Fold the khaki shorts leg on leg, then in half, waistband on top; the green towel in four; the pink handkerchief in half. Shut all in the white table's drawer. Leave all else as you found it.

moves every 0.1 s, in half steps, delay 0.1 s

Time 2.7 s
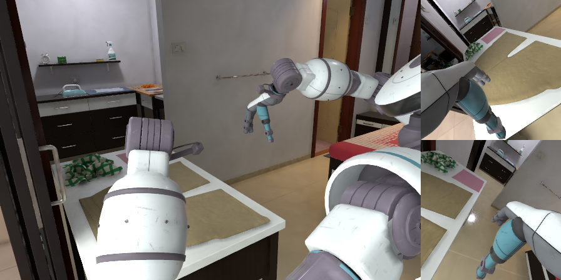C518 R544580517500600500456499590119t521486652i530630654m506630655e664546529 L461599413500600499545499411119t521514652i530370654m506370654e480623310

hold
R500496500e496508502 L500496500
R501484498e488524506 L500486500e499490502
R501470498e483530508 L501472498e499478504
R500458500e481522504 L501458498e499464504
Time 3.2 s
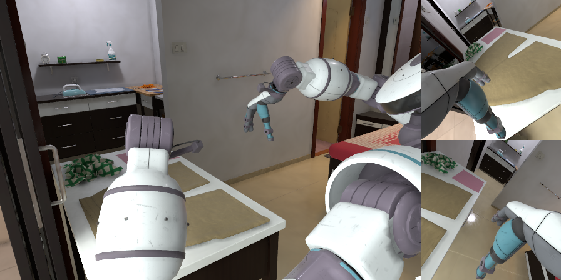C518 R544578517499600500456499590119t521486652i530630654m506630655e663548529 L461597413500600499545500411119t521514652i530370654m506370654e480622310

R500446500502500501500e480508501 L500446500502500501500e496452502
R499444497e480502498 L500444500e493450503
R499450497e482496498 L500450500e495454504
R498454499e485488497 L500454500e498456503
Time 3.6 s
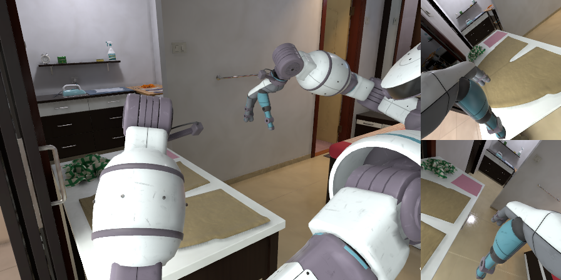C518 R544567516499600501456499590119t521486652i530630654m506630655e659551530 L461587413499600500545500411119t521514652i530370654m506370654e479614310

R499456502e489484495 L500456500e499458502
R500458500e489484495 L500456500e499458502
R500456500e489482495 L500456500e499458502
R500456500e489482495 L500456500e499456502
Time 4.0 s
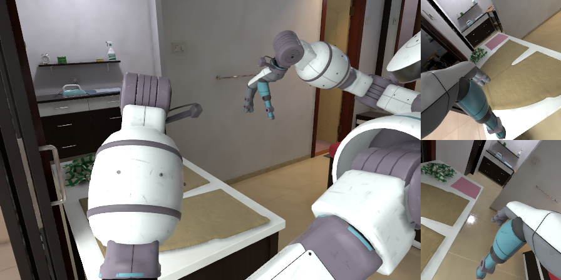C518 R544558516499600501456499590119t521486652i530630654m506630655e656548529 L461577413499600500545500411119t521514652i530370654m506370654e478605311

R500458500e489484495 L500458500e499458502
R499458502e487484494 L500456500e499458502
R499456502e486484493 L500456500e499458502
R500460500e486488493 L500458500e499458502
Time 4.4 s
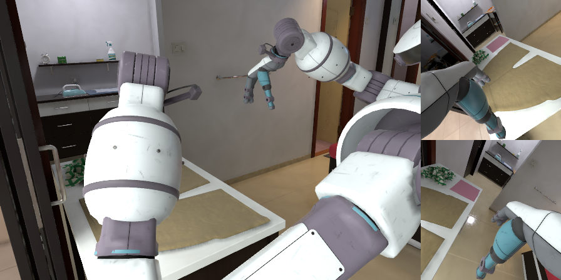C518 R544549517499600501456499590119t521486652i530630654m506630655e654544528 L461568413499600500545500411119t521514652i530370654m506370654e478596311

R500464500e484494491 L500464500e502464501
R500474500e485500490 L500472500e504468501
R499484502e485512490 L499482502498500499500e507478500
R499500502498500499500e486522493 L499496502
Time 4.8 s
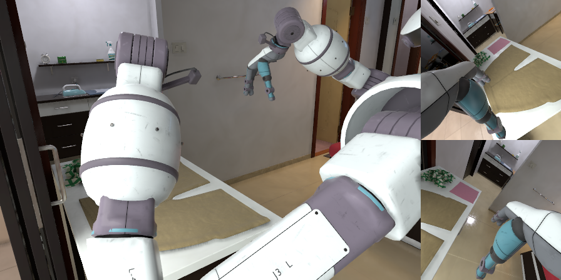C518 R544542517499600501456499590119t521486652i530630654m506630655e651543526 L461561413499600500545500411119t521514652i530370654m506370654e478589311

Re488516496
hold
hold
hold
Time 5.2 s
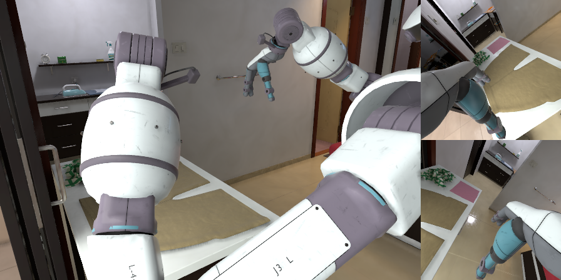C518 R543543517500600500456500590119t521486652i530630654m506630655e649546525 L461562414500600499545499411119t521514652i530370654m506370654e479588312

L501498498
B500499501
B502497503
B503495507
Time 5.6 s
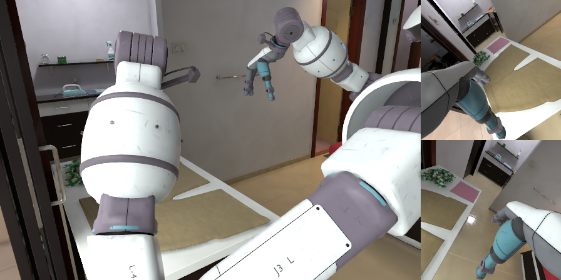C518 R544543517500600500456500590119t521486652i530630654m506630655e649546525 L461562413500600499545499411119t521514652i530370654m506370654e479588312

B505492510
B506490513
B507487516
B509485519
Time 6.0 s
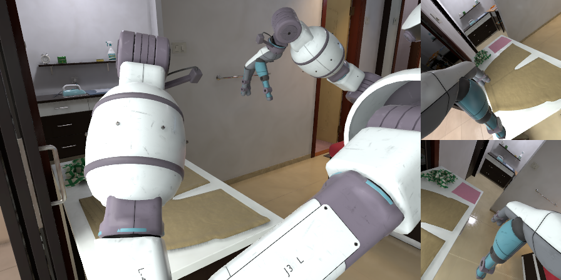C518 R541542517500600500453500588119t521486652i530630654m506630655e647546528 L462562411500600499548499412119t521514652i530370654m506370654e482588311

B510483522
B512481525
B513478528
B515476530
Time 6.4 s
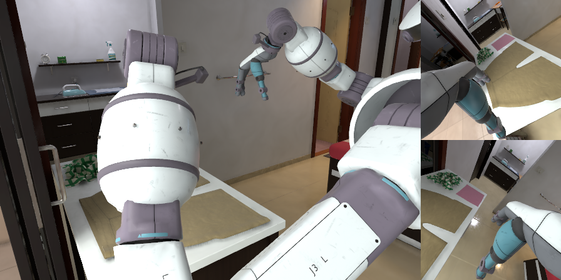C518 R536542518500600500448500585119t521486652i530630654m506630655e642546535 L464562407500600499553499415119t521514652i530370654m506370654e490588308

B516474533
B517473535
B518471538
B519469540
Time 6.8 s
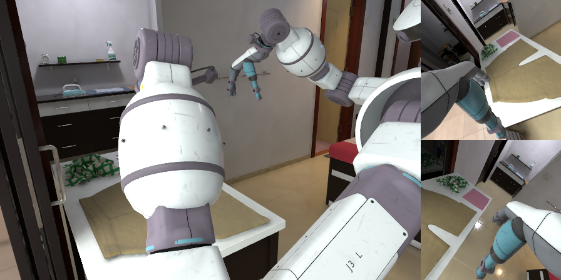C518 R529542519500600500440500580119t521486652i530630654m506630655e633546546 L467561402500600499561499421119t521514652i530370654m506370654e502588306

B520467543
B521466544
B522464546
B523463547
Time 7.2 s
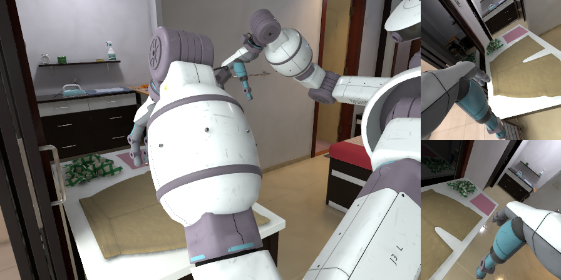C518 R520542519500600500431500572119t521486652i530630654m506630655e620546558 L473561395500600500570500429119t521514652i530370654m506370654e518588304

B524462549
B525461551
B526460552
B526459553
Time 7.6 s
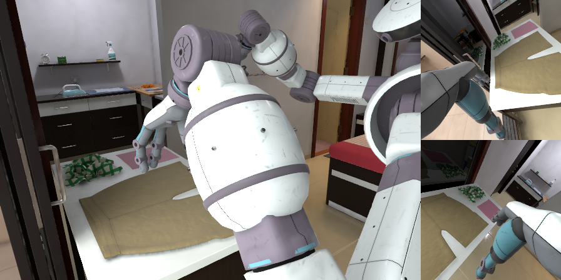C518 R509542517500600500421500562119t521486652i530630654m506630655e603546570 L479561388500600500579500439119t521514652i530370654m506370654e537588304

B526459553
B527459554
B527458555
B527458556
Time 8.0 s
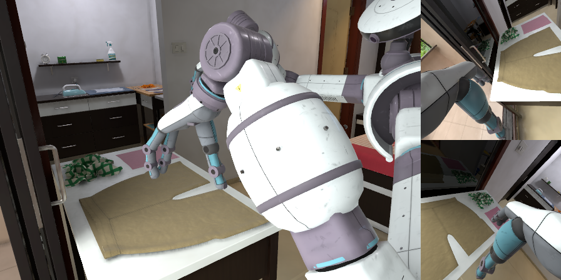C518 R498542514500600500413500549119t521486652i530630654m506630655e583546580 L488561382500600500588500452119t521514652i530370654m506370654e557588308

B527457556
B527457555
B527458554
B527458554
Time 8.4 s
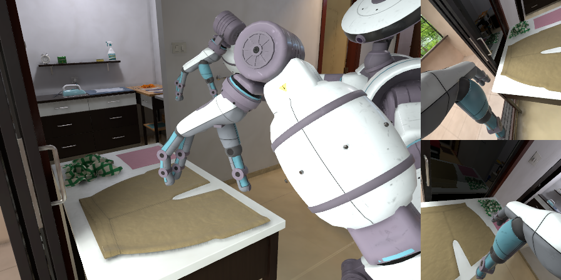C518 R486542509500600500406500535119t521486652i530630654m506630655e560546587 L497561377500600500594500466119t521514652i530370654m506370654e577588314

B527459554
B526459554
B525460552
B525460551
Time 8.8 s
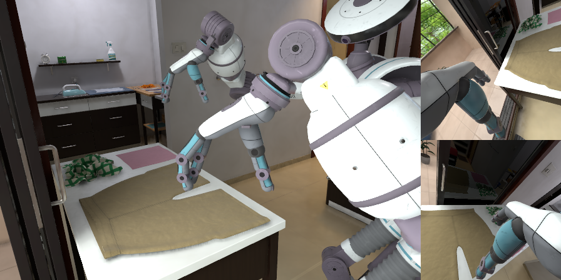C518 R476542503500600500402500521119t521486652i530630654m506630655e538546591 L507562374500600500598499481119t521514652i530370654m506370654e596588324

B524462550
B524463549
B523464546
B522465544
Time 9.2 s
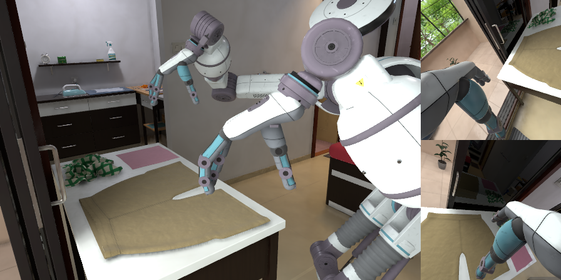C518 R468542495500600500400500507119t521486652i530630654m506630655e516546591 L517561372500600500600500494119t521514652i530370654m506370654e612588335

B520467543
B519468541
B519470539
B518472536
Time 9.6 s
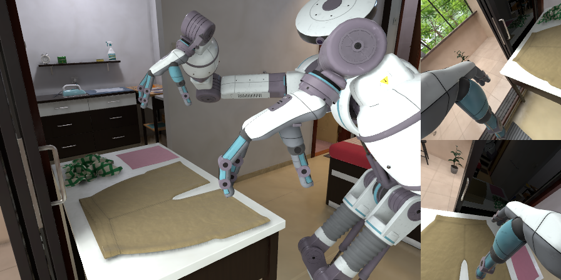C518 R462542488500600500400500495119t521486652i530630654m506630655e498546589 L525561372501600500600499506119t521514652i530370654m506370654e624588346

B516474534
B515475531
B514477529
B512480526
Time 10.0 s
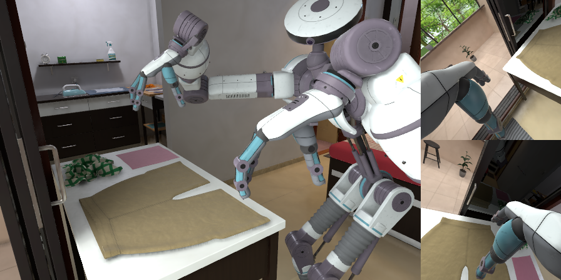C518 R458542482500600500401500486119t521486652i530630654m506630655e484546586 L531562372501600500599499516119t521514652i530370654m506370654e632588356

B510482523
B509484520
B508487518
B507489514
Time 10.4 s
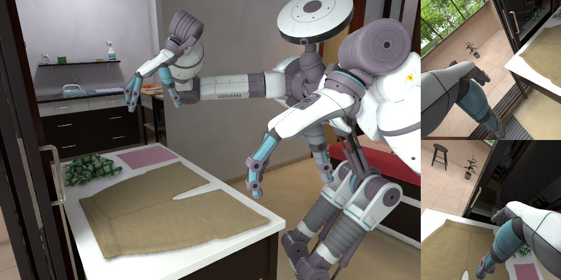C518 R455542478500600500402500479119t521486652i530630654m506630655e474546583 L536561373501600500598499522119t521514652i530370654m506370654e638588364

B505491511
B504494508
B502497505
hold
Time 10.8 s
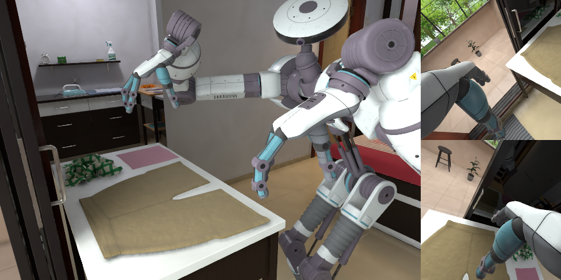C518 R454542476500600500403500476119t521486652i530630654m506630655e469546581 L537561373501600500597499525119t521514652i530370654m506370654e640588368

hold
hold
hold
hold
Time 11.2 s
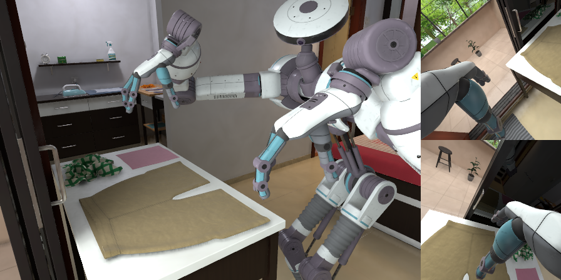C518 R454542475500600500403500476119t521486652i530630654m506630655e469546581 L538561373501600500597499525119t521514652i530370654m506370654e641587368

R499500502e500492507 L498502503e507494500
R499502504500498500500t500501500e500484517 L495504504e511490498
R500502510500496500500m500499500e502482526 L492510509499502502500e510494500
R500504514500494500500i500499500m500498500e501484530 L488514514501502503500
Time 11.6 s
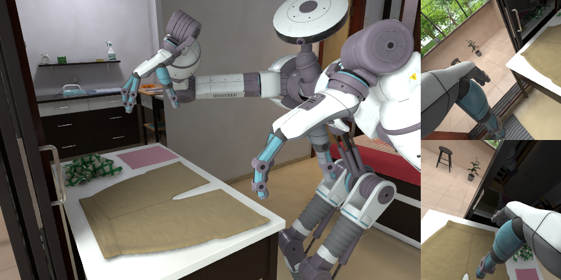C518 R454543476500600500403500476119t521487652i530630654m506630655e469544582 L537562373501600500597499525119t521514652i530370654m506370654e642586368

R498506518500492500500e503486538 L482520519501502503500t500499500i500501500m500501500
R497506522500490500500t500501501i500498501m500498500e504488547 L477524523501502503500m500502500
R498508528500486500500e508482556 L471530528499504504500t500495501i500503501
R497510532498484499500t500503501i500497501m500497500e510480563 L467536533498504506500t500499501i500501501m500502500
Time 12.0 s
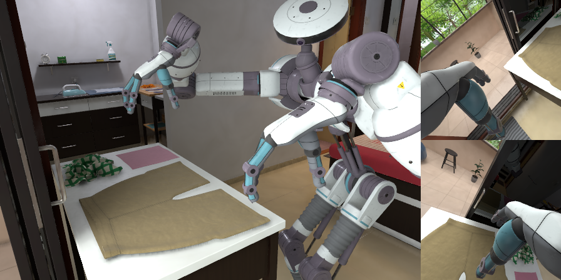C518 R454544480499600500405499470119t521487652i530628654m506628654e469541589 L533566377499600500597501523119t522512652i530372654m506371654e642587368

R498512538498482499500e512492567 L461538539500504507500
R498516542498482499500t500503501 L455542544500504507500t500500501i500502500m500502500
R497516547500478500500 L448546547500506507500
R496520548501476498500t500507502i500496501m500498500 L443550551499506509500t500497501
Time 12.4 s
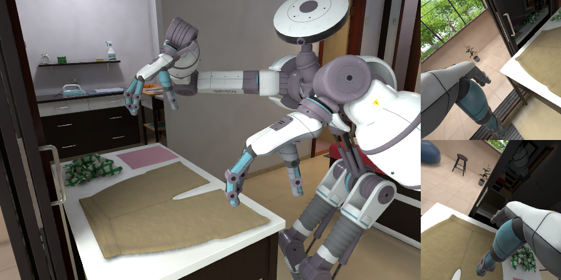C518 R453546487499600500409499458114t521491653i530625655m506626654e471540602 L524574385495600499598505520117t521511653i530377655m506373654e642589369

R496520551500476500500t500501500i500499500 L441548554500506510500t500498501i500495499
R496520551498476499500t500503500i500496500m500495500 L440548556500506510500t500493502i500498500m500503501
R498522552498476499500m500495500 L440546556500506510500t499500500i500495498m500501500
R498522552499474497500t500502499i500497499m500495500 L440542556499506509500t500498500i500501500m500504500
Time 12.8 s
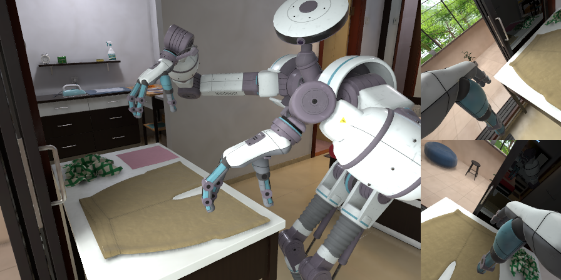C518 R453550498499600500418499443107t522494654i530622655m506622654e475546615 L512584395489599499598511516111t522507654i530376655m506375655e640588368

R496524551500474500500t500503499i500497499m500496500 L438540555499508509500i500500499e465490488
R496524551500476500500t500503500i500496500m500496500e531518565 L437536553499508512500t500498500i500498499m500504500
R499524550500476500500t500504500m500498500 L435536555499506512500t500498499
R499522550499476497500t500512501i500492501m500495500 L435530555500506510500t500497500m500503500
